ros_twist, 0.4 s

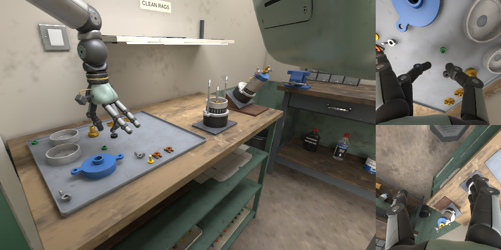R 449 -182 362, 0 0 -100, 0 100 0, 126, tips 0 -75 145, 23 74 147, 0 74 147, -23 74 147. L 414 475 83, -1 0 -100, 28 96 -1, 29, tips 0 24 145, 23 -101 131, 0 -22 147, -23 -102 129. Base. Camera -153 219 343, 92 -2 -40, -2 -100 2

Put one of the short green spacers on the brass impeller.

right_twist: {linear: {x: 0.001, y: 0.000, z: 0.000}, angular: {x: 0.00, y: 0.00, z: 0.00}}
right_gripper: {position: 0.126}
right_thumb: {thumb_x: 0.000, thumb_y: 0.000, thumb_z: 0.000}
right_index: {index_x: 0.000, index_y: 0.000, index_z: 0.000}
right_middle: {middle_x: 0.000, middle_y: 0.000, middle_z: 0.000}
right_ring: {ring_x: 0.000, ring_y: 0.000, ring_z: 0.000}
left_twist: {linear: {x: -0.022, y: 0.042, z: -0.071}, angular: {x: 0.00, y: 0.00, z: 0.00}}
left_gripper: {position: 0.029}
left_thumb: {thumb_x: 0.000, thumb_y: 0.000, thumb_z: 0.000}
left_index: {index_x: 0.000, index_y: 0.000, index_z: 0.000}
left_middle: {middle_x: 0.000, middle_y: 0.000, middle_z: 0.000}
left_ring: {ring_x: 0.000, ring_y: 0.000, ring_z: 0.000}
cmd_vel: {linear: {x: 0.000, y: 0.000}, angular: {z: 0.000}}
